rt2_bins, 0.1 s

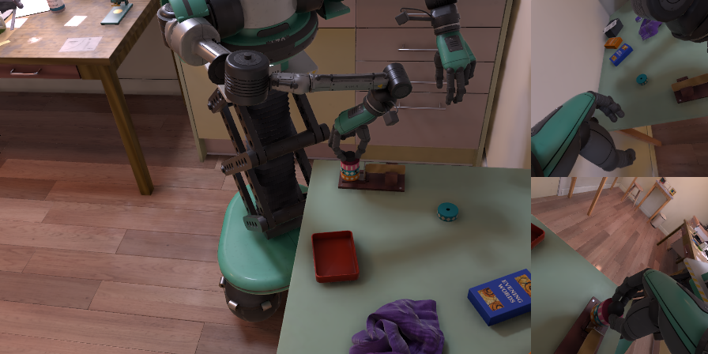R 414 42 87, 0 1 -100, -50 -87 -1, 19, tips 15 31 124, 23 64 125, 6 65 125, -10 43 56, -22 42 51. L 427 300 180, 1 1 -100, -97 23 0, 54, tips 15 -12 124, 24 -81 126, 6 -81 125, -10 -41 66, -21 -39 60. Base. Camera 1335 -498 993, -70 24 -67, 41 91 -10

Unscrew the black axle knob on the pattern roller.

0 128 128 128 128 128 128 245 128 128 128 128 128 128 128 128 128 128 128 128 128 128 128 128 128 128 128 128 128 113 128 128 128 128 128 128 128 128 128 128 128 128 128 128 128 128 128 128
